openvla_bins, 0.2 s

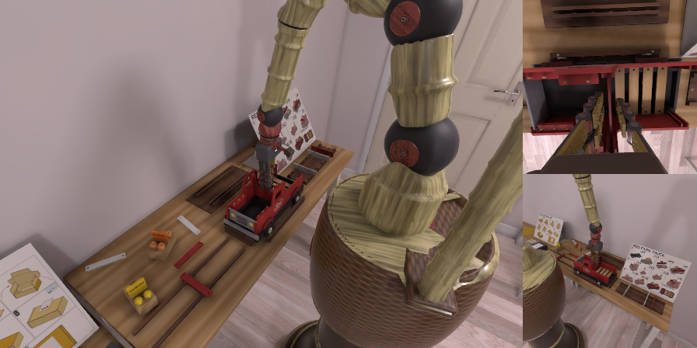R 24 32 1064, -1 80 60, 56 -49 67, 22. Base. Camera 799, 1 -80 -60

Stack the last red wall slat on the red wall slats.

128 122 123 128 128 128 42 128 128 128
